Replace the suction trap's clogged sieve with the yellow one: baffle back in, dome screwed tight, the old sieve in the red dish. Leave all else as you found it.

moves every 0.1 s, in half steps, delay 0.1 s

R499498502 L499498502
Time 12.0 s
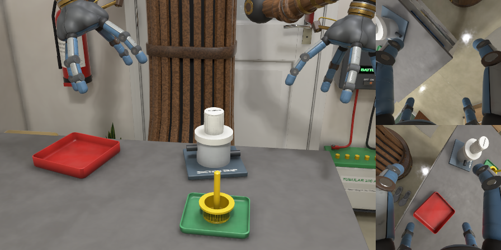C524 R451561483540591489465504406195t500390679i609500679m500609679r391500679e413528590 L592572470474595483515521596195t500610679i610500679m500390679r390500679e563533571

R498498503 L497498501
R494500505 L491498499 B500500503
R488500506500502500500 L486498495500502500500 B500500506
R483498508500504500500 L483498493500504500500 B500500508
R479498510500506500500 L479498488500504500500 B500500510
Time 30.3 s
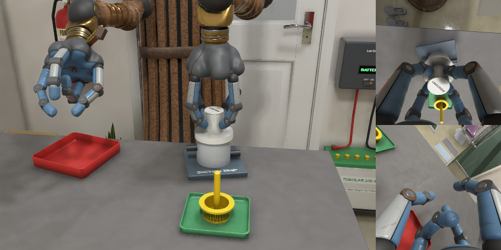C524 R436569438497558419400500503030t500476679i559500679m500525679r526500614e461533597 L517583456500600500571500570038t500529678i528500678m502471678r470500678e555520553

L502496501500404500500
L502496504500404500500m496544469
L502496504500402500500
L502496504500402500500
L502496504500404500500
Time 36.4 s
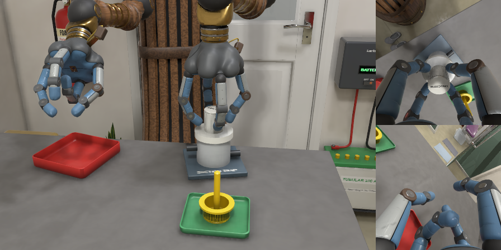C524 R436569438497558419400500503030t500476679i559500679m500525679r526500614e461533597 L517582455500600500599500512053t500537679i537500678m500464679r463500679e558520552

hold
hold
hold
Lt500495500i496500500m500505500r505500500
hold
Lt500495500r505500500
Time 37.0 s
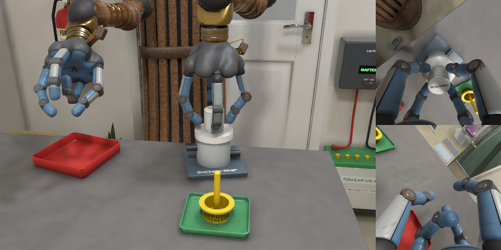C524 R436569438497558419400500503030t500476679i559500679m500525679r526500614e461533597 L517582456500600500600500504052t500536679i537500678m500464679r464500679e558520551

Lt500495500i496500500m500505500r505500500
Lt500497500i496500501m500505500r505500500
Lt500500499m500505500r500500499
Lt500501499i495500500m500500499r500500499
Li497500499
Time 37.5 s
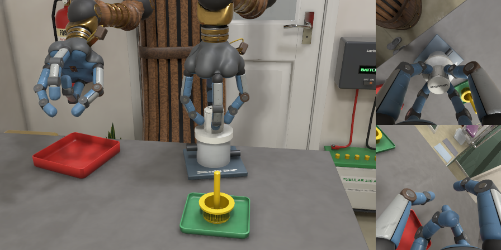C524 R436569438497558419400500503030t500476679i559500679m500525679r526500614e461533597 L517582455500600500600500504042t500531680i531500679m500469680r468500680e558520551

Lt500486495i483500492m500518492r520500492
Lt500474487i467500480m500535480r536500480
Lt500467481i456500469m500546469r547500469
Lt500468480r545500469
L501496503500486500500
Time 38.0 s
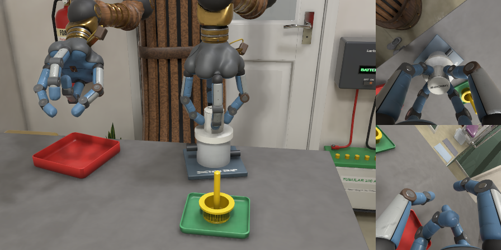C524 R436569438497558419400500503030t500476679i559500679m500525679r526500614e461533597 L517582456500600500600500504038t500529678i528500678m501472678r470500678e558520551

L501496503500460500500t500469481
L501496503500434500500
L501496503499416502500
L501496503499406502500
L501496503500402500500
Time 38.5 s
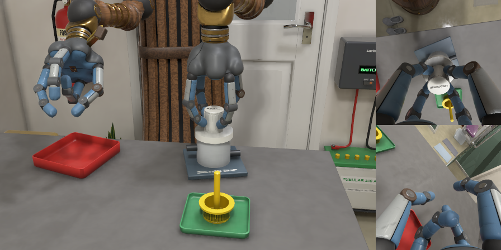C524 R436569438497558419400500503030t500476679i559500679m500525679r526500614e461533597 L517582455500600500583500556038t500529678i528500678m501471678r471500678e556520552

L501496503500402500500
L501496503500404500500
L502496504500404500500
L502496504500402500500
L502496504500402500500
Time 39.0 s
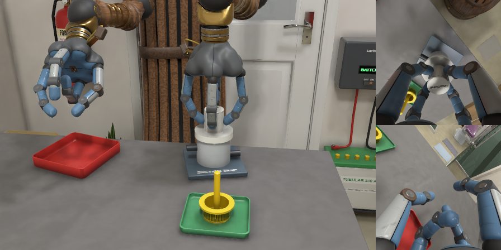C524 R436569438497558419400500503030t500476679i559500679m500525679r526500614e461533597 L517582455500600500504500600038t500529678i528500678m501471678r471499678e551520554

L502496504500404500500
L502496504500404500500
L501496506500402500500
L499496504498402499500
L499496504498404499500
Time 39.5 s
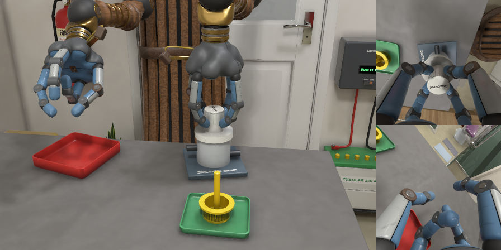C524 R436569438497558419400500503030t500476679i559500679m500525679r526500614e461533597 L517582455500600500422500562038t500529678i528500678m502471678r471499678e547521555

L501496506500404500500
L501496506500402500500
L499496504500402500500i457498470m497545469r543502470
L499496504500404500500
L499496504500404500500
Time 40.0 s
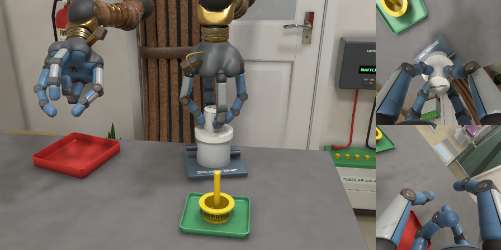C524 R436569438497558419400500503030t500476679i559500679m500525679r526500614e461533597 L517582455500600500403500474038t500529678i528500678m501471678r471500678e543520557

L499496504500410500500
L499496504500422500500
L499496504500442500500
L499498504500462500500
L501494503500478500500
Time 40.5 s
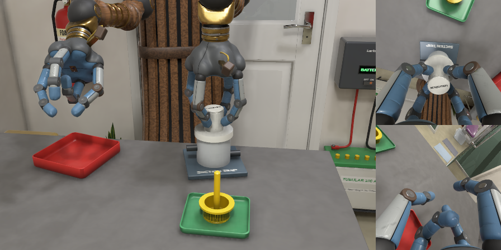C524 R436569438497558419400500503030t500476679i559500679m500525679r526500614e461533597 L517582455500600500444500417038t500529678i528499678m500472678r471500678e539520558

L501490503
L499490504
hold
hold
L502498501
hold
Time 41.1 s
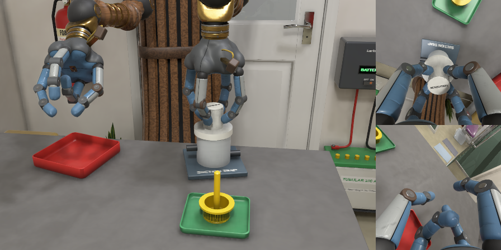C524 R436569438497558419400500503030t500476679i559500679m500525679r526500614e461533597 L517580456500600500449500414038t500529678i528499678m500472678r471500678e539520558

hold
L501472503t501471483i461500474m500542472r542500473
L502448501t501475486i467500479m500537477r536500478
L506438499t501478488i471500483m500533481r532500482
L514444500t501480490i474499485m499530483r529500484
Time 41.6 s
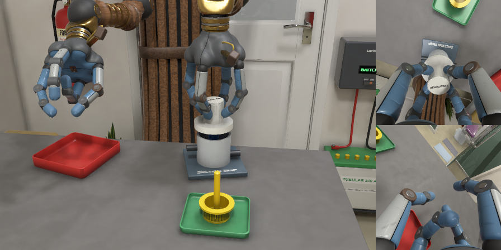C524 R436569438497558419400500503030t500476679i559500679m500525679r526500614e461533597 L517575455500600500449500414038t500529678i528500678m501471678r471500678e538520557

L532458495t501482491i476499487m499528485r527500486
L553478490501498498500t501483492i477499488m499526486r525500487
L573502485500492500500t501484492i478499489m499525487r524500488
L587520482500486500500t501484492i479499489m499524487
L589540484500482500500t501484493i480499490m499524488r523500489
